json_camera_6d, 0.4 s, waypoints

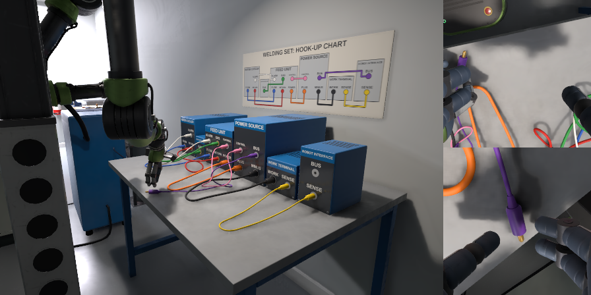R -275 137 1075, -15 97 20, -10 19 -98, 32, tips 0 -25 145, 12 25 146, -12 24 146. L -378 -28 1139, 6 97 24, -30 -22 93, 84, tips 0 51 146, 12 -50 147, -12 -51 147. Base. Camera 1230, 0 -97 -22
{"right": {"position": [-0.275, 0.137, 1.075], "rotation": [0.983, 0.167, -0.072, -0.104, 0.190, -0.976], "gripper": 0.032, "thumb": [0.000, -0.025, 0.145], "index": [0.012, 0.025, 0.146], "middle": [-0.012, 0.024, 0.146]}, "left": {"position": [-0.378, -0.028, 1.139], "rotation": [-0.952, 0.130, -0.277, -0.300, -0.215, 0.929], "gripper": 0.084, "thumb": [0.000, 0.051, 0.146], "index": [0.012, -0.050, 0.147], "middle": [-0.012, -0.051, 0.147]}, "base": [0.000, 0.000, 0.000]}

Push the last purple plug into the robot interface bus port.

{"right": {"position": [-0.275, 0.173, 1.083], "rotation": [0.983, 0.170, -0.072, -0.104, 0.191, -0.976], "gripper": 0.028, "thumb": [0.000, -0.024, 0.146], "index": [0.012, 0.023, 0.146], "middle": [-0.012, 0.022, 0.146]}, "left": {"position": [-0.378, -0.028, 1.139], "rotation": [-0.952, 0.131, -0.277, -0.300, -0.215, 0.929], "gripper": 0.085, "thumb": [0.000, 0.051, 0.146], "index": [0.012, -0.051, 0.147], "middle": [-0.012, -0.051, 0.147]}, "base": [0.000, 0.000, 0.000]}
